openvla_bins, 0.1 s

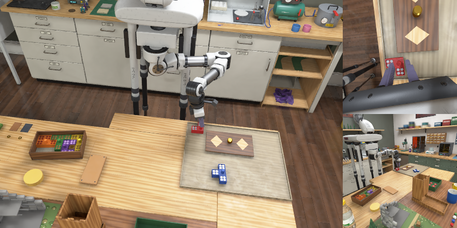R 155 42 1505, 23 70 67, 2 69 -72, 30. Base. Camera 1137, 3 -73 -68

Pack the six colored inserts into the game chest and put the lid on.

127 131 125 128 128 128 69 123 128 128
